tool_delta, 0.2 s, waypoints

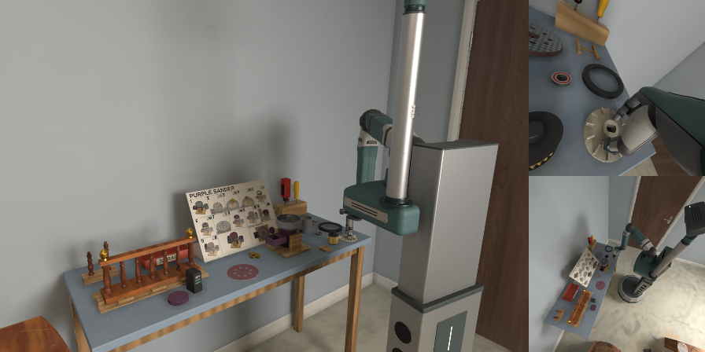R 410 667 1558, -13 99 1, 11 0 99, 22, tips 14 19 124, 16 67 125, 7 45 65. Base. Camera 684, 0 23 97, 100 0 0

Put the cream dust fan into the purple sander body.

R501498498499506508514t501493501i499514501m500498508
